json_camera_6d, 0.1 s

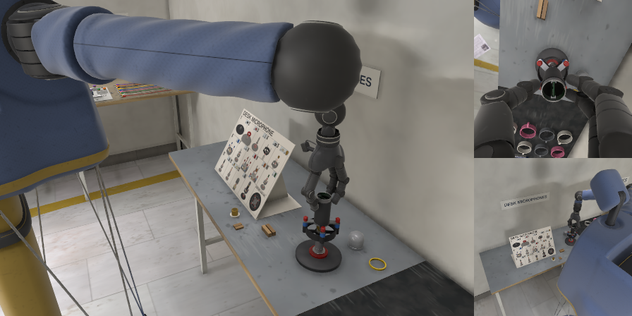R 245 118 1056, 4 89 46, 81 -30 51, 46, tips 0 -35 176, 15 33 178, -15 33 178. Base. Camera 797, -3 -89 -45
{"arm": {"position": [0.245, 0.118, 1.056], "rotation": [-0.587, -0.350, 0.730, 0.809, -0.299, 0.506], "gripper": 0.046, "thumb": [0.000, -0.035, 0.176], "index": [0.015, 0.033, 0.178], "middle": [-0.015, 0.033, 0.178]}, "base": [0.000, 0.000, 0.000]}

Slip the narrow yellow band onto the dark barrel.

{"arm": {"position": [0.245, 0.099, 1.045], "rotation": [-0.587, -0.350, 0.730, 0.809, -0.299, 0.507], "gripper": 0.046, "thumb": [0.000, -0.035, 0.176], "index": [0.015, 0.033, 0.178], "middle": [-0.015, 0.034, 0.178]}, "base": [0.000, 0.000, 0.000]}
